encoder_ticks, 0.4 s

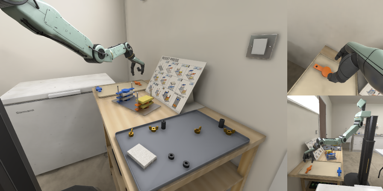R joints -43 52 47 -19 -66 49, 707 525 106, 0 18 -98, 100 0 0, 41, tips 19 15 149, 19 97 150, 8 53 89, -13 49 80. Torso joints 669. Base. Camera 247 -593 373, 39 84 -37, 90 -42 -2
1562,2638,2584,1826,1301,2602,41,19,15,149,19,97,150,8,53,89,-13,49,80,669,0,0,2048

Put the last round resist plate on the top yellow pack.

1562,2639,2599,1829,1285,2596,40,19,15,149,19,97,150,8,53,89,-13,48,79,629,0,0,2048
